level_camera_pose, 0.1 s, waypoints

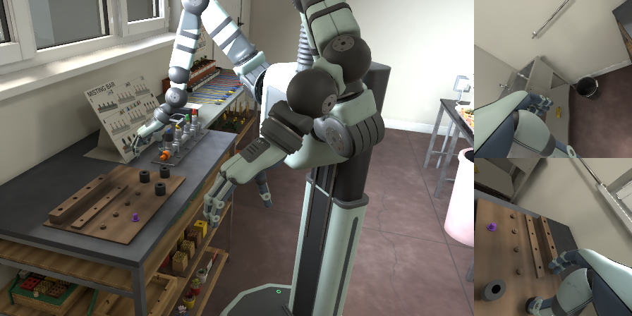R -256 521 1099, 1 100 1, -94 1 -34, 56, tips 13 5 104, 20 73 105, 5 73 105, -9 34 56. L 20 318 490, 0 100 0, 91 0 42, 81, tips 13 10 103, 18 -89 104, 3 -89 105, -11 -90 102. Base. Camera 662, 2 43 90, 100 -5 0
R436630525501600501406501466056t500500500i500500500m500500500r500500500 L505579373500600500591500542081t500500500i500500500m500500500r500500500 B500500500

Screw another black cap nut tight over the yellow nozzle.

R443640520501600500431500427056m500499500 B500500501
